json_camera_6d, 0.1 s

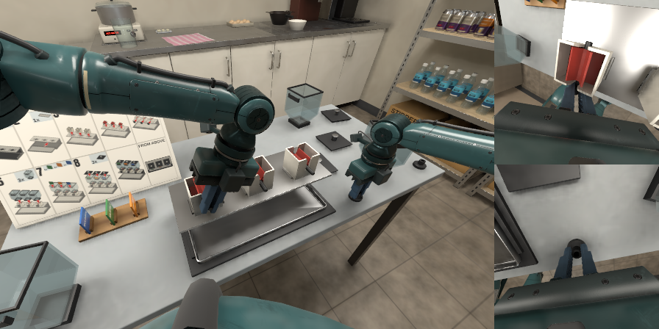R 317 79 598, 1 74 67, 90 -29 31, 17. L -76 83 416, -39 80 45, 82 8 57, 9. Base. Camera 483, 0 -74 -67
{"right": {"position": [0.317, 0.079, 0.598], "rotation": [-0.427, -0.603, 0.673, 0.904, -0.290, 0.314], "gripper": 0.017}, "left": {"position": [-0.076, 0.083, 0.416], "rotation": [-0.420, -0.593, 0.687, 0.820, 0.076, 0.567], "gripper": 0.009}, "base": [0.000, 0.000, 0.000]}

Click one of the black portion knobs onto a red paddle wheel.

{"right": {"position": [0.318, 0.080, 0.599], "rotation": [-0.427, -0.604, 0.673, 0.904, -0.291, 0.313], "gripper": 0.014}, "left": {"position": [-0.075, 0.087, 0.420], "rotation": [-0.420, -0.594, 0.686, 0.821, 0.073, 0.566], "gripper": 0.000}, "base": [0.000, 0.000, 0.000]}
